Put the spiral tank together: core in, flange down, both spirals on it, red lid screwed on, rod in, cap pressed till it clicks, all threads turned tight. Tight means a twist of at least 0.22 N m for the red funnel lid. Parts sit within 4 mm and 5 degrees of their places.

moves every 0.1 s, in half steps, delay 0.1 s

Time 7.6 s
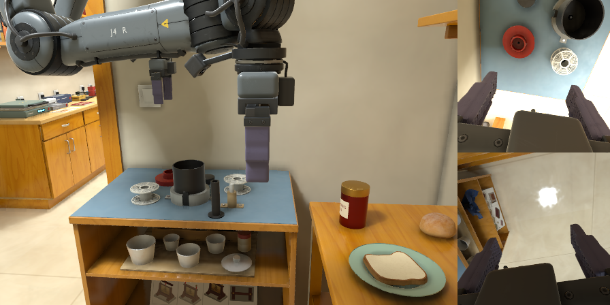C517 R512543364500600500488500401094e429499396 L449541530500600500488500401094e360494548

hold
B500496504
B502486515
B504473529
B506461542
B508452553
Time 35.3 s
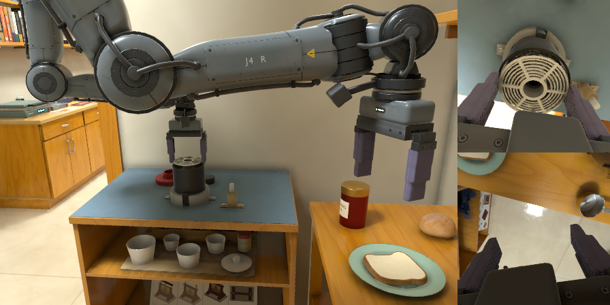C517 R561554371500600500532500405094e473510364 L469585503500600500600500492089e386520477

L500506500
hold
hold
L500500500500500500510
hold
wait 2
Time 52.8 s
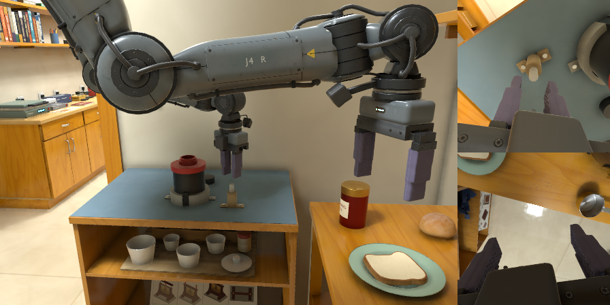C517 R561554371500600500532500405094e473510364 L503591486500600500431500573032e418516490

L500532500
L498534498
L500526500
L500514502
L500504502
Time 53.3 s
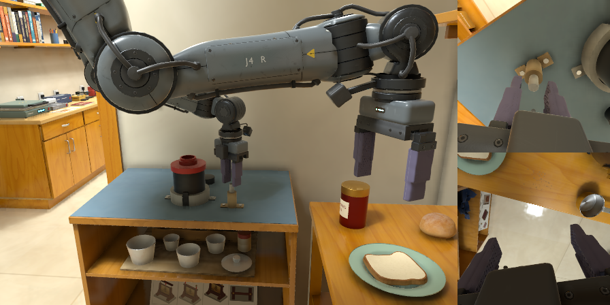C517 R562554371500600500532500405094e473510364 L503598486500600500431499573032e419515491

hold
L500500500500500500468
hold
hold
hold
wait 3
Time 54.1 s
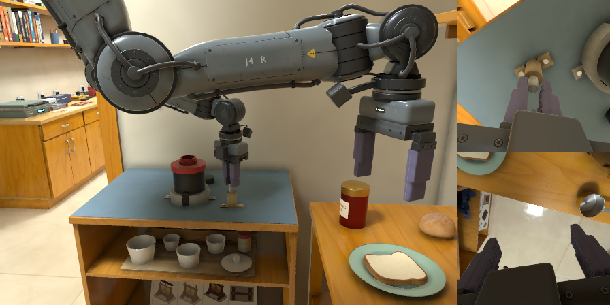C517 R561554371500600500532500405094e473510364 L503598486500600500431500573013e419515491

hold
hold
hold
L500482498500492500500
L500464500500486500500
L500456500500484500500
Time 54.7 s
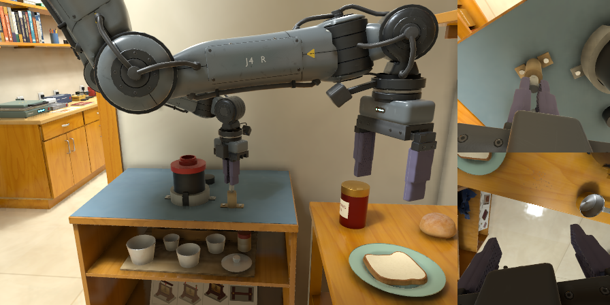C517 R561554371500600500532500405094e473510364 L503595486500600500428500570012e418515490

L500452500500482500500
L496444500500480500500
L489438505500476500500
L474432513500470500500
L461430520500468502500
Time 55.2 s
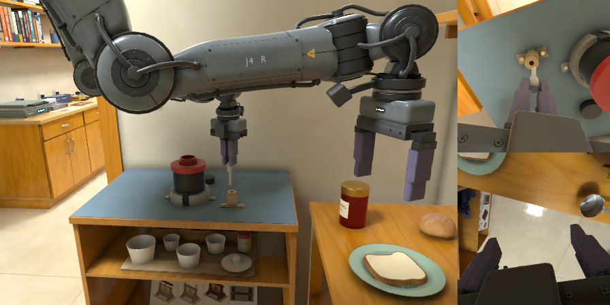C517 R562554371500600500532500405094e473510364 L501580487501600500416501554012e413517484

L447434524500466502500
L438442529500466500500
L429454534500466500500
L427464536500466502500
L425476535500468502500
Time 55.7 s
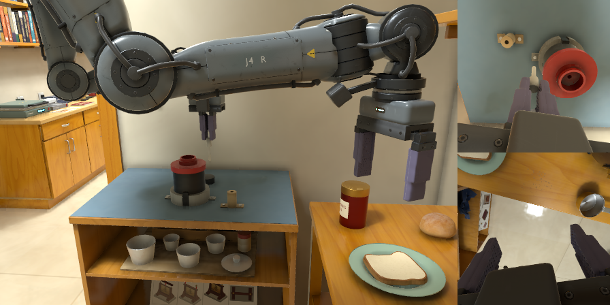C517 R561554371500600500532500405094e473510364 L485564495501600500403501524012e401519474

L427488536500470502500
L442498527500476502500
L463504520502482500500
L483506510
L494502503500498500500
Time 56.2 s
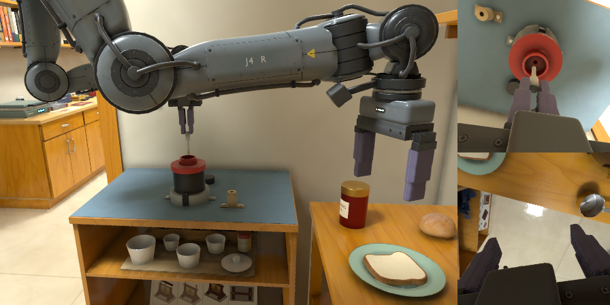C517 R561554371500600500532500405094e473510364 L470562503500600500400500501012e389519468

hold
hold
L502522500
L502542500
L500542500
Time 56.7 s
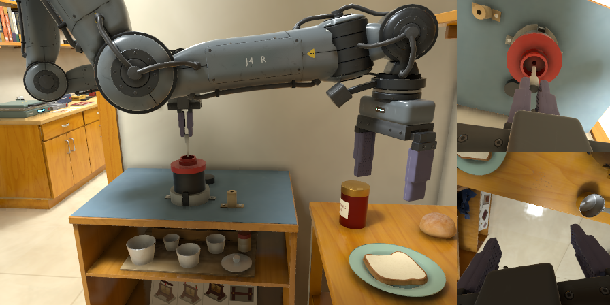C517 R562554371500600500532500405094e473510364 L470565503500600500400500501012e388519469

L500534500
L500538500
L500544500
L500542500
L500534500
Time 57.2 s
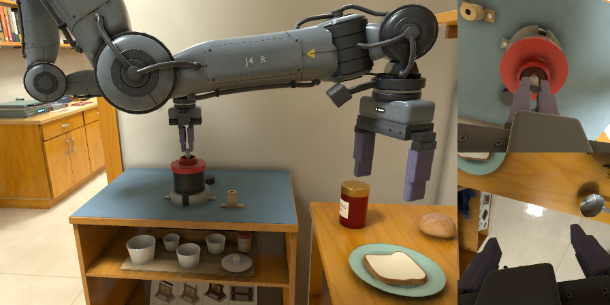C517 R561554371500600500532500405094e473510364 L470577503500600500400500501012e385519474

L500520500
hold
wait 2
L500500500500500500510
L500500500500500500509
hold
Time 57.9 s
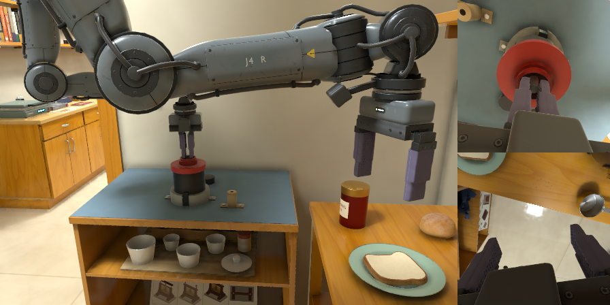C517 R561554371500600500532500405094e473510364 L470580503500600500400500501012e385520476

hold
hold
hold
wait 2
L503482506500498500500
L506468517500496500540
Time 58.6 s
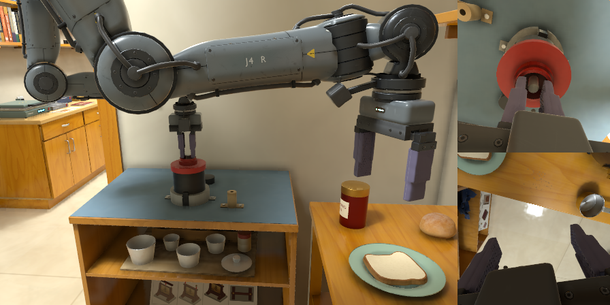C517 R561554371500600500532500405094e473510364 L469580503500600500400500501021e385520476

L515480542500492500540
L520502567500490500540
L524526581500490500540
L526544584500490500538
L525560580500488500500
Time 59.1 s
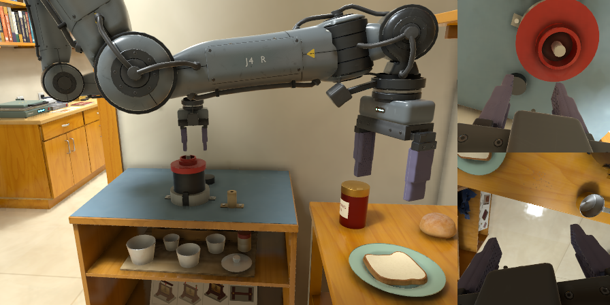C517 R562554371500600500532500405094e473510364 L475580518500600500400500493060e393520478

L521568573502488500500
L516576564502488500500
L516574554500488500500e535490546
L512562538500490498500
L507544523502494498500
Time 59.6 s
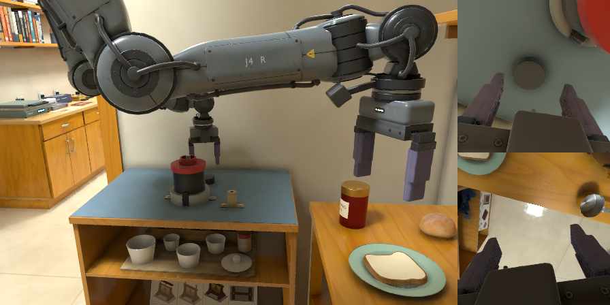C517 R561554371500600500532500405094e473510364 L480600536500600499402499482076e405518494

L501524510
hold
L500500500
hold
L500504500
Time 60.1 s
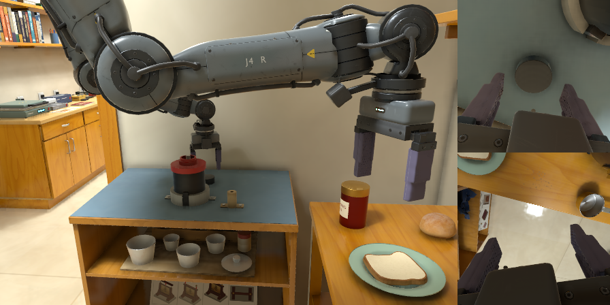C517 R561554371500600500532500405094e473510363 L481604538500600500402500480076e407517497

L500524500
L502544498
L502546498
L500536500
L500518500
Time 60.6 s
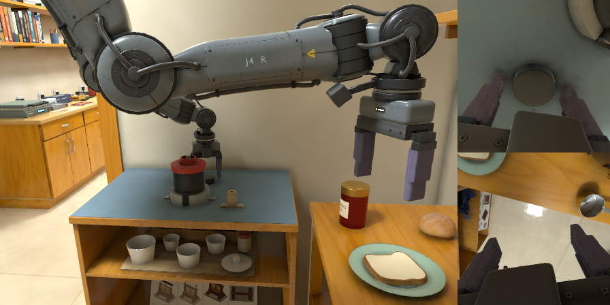C517 R562554371500600500532500405094e473510364 L481613538500600500402500480076e410516499

hold
L500500500
L498500500500500500468
hold
hold
hold
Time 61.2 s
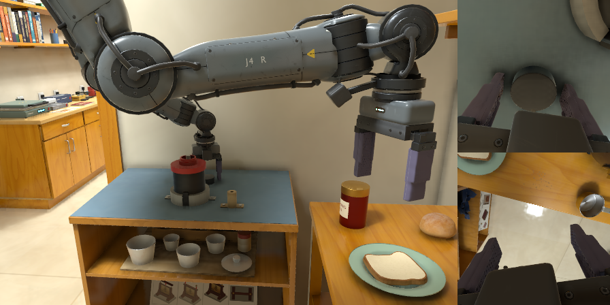C517 R561554371500600500532500405094e473510364 L481614538500600500402500480076e411516500

hold
hold
hold
hold
L500476500
L500448498498500500500
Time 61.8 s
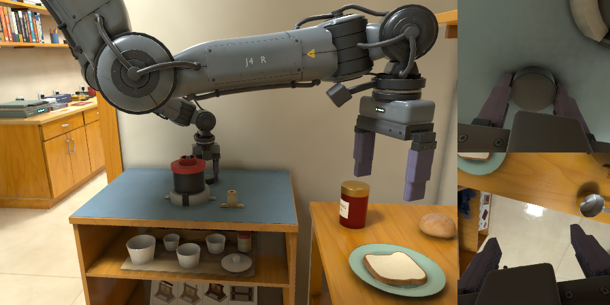C517 R562554371500600500532500405094e473510364 L481613538500600500402500480055e411516500

L499426490496500500500
L496410481496500500500
L490406469496500500500
L485410456
L481418441496500502500
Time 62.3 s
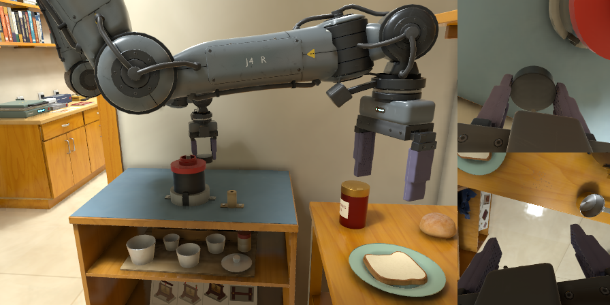C517 R561554371500600500532500405094e473510364 L479591533501600498402501480055e404519491

L476428429
L474446416496500500500
L473462410496500500500
L474482414496500500500
L477500427496500500500
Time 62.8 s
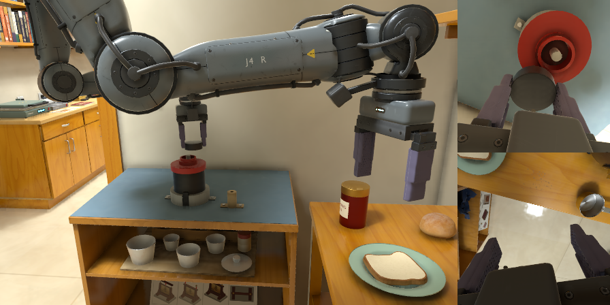C517 R561554371500600500532500405094e473510364 L472575512502600495402501480055e395520472

L484514452
L492520479
L498514496
hold
hold
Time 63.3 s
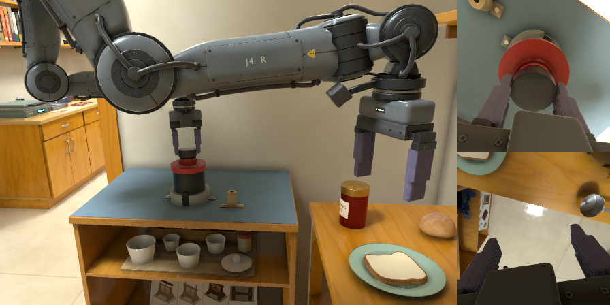C517 R562554371500600500532500405094e473510364 L469578503502600494402501480055e388519468

hold
L500504500
L500506498498500502500
L502506496
L502502496
L500502498502500500500
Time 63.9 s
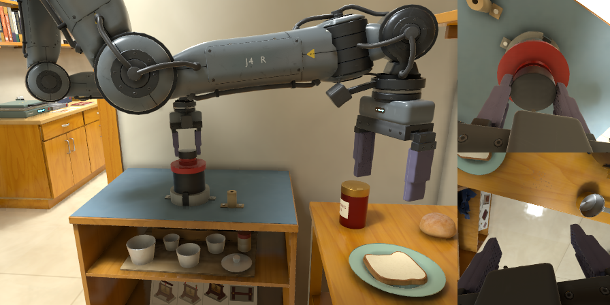C517 R562554371500600500532500405094e473510364 L470579503501600493402500480055e389519468

L500504498504500500500
L500506500508500501500
L500508502510500501500
L500508502
L500510500502500500500
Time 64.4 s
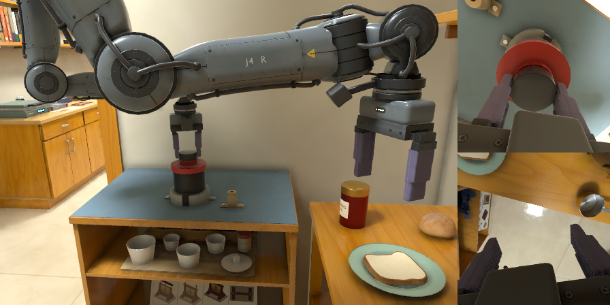C517 R561554371500600500532500405094e473510364 L470581503500600498402500480055e385520474

L500512500
L500514500
L500514500
hold
L498508500
L498502500
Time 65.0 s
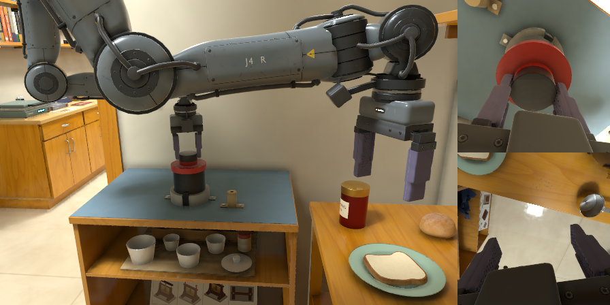C517 R561554371500600500532500405094e473510364 L470581503500600500402500480055e385520476

L500500500
L500496500
hold
hold
hold
L502498500
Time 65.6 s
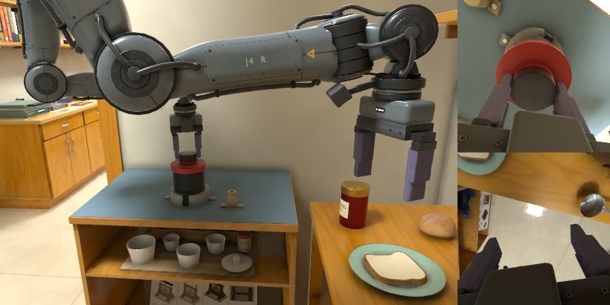C517 R561554371500600500532500405094e473510364 L470581503500600499402500480055e385520475

L500500500500500500514
L500500502
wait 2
L500500500
hold
L500498498
